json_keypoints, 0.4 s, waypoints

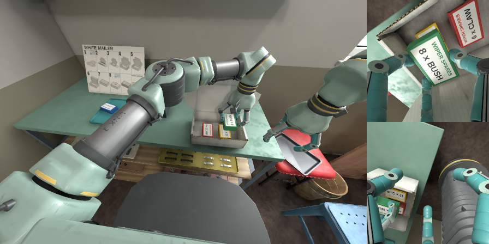R 397 -300 148, 14 0 -99, -96 26 -14, 89, tips 0 -52 147, 45 26 146, -45 26 147. L 508 -166 105, 0 0 -100, 0 100 0, 53, tips 0 45 147, 24 -16 145, -24 -17 145. Base. Head 7 46. Camera 105 7 490, 69 8 -72, 12 -99 0
{"right": {"points": [380.2, -300.2, 267.3, 449.0, -313.9, 155.8, 345.0, -286.1, 141.1], "thumb": [0.0, -52.4, 146.7], "index": [45.3, 26.0, 146.3], "middle": [-45.3, 26.0, 146.7]}, "left": {"points": [507.4, -166.5, 225.4, 507.7, -129.7, 105.5, 507.7, -202.5, 105.3], "thumb": [0.0, 44.9, 146.7], "index": [24.0, -16.0, 144.7], "middle": [-24.4, -16.6, 144.5]}, "base": [0.0, 0.0, 0.000], "head": [0.117, 0.805]}

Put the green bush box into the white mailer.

{"right": {"points": [380.2, -300.7, 267.1, 449.0, -314.5, 155.6, 344.8, -286.5, 141.0], "thumb": [0.0, -52.6, 146.7], "index": [45.4, 26.7, 146.3], "middle": [-45.4, 26.7, 146.7]}, "left": {"points": [507.2, -163.2, 181.4, 506.9, -134.1, 61.5, 508.0, -191.5, 61.3], "thumb": [0.0, 21.0, 140.7], "index": [26.8, -2.8, 143.1], "middle": [-25.4, -2.5, 142.4]}, "base": [0.1, 0.1, 0.000]}
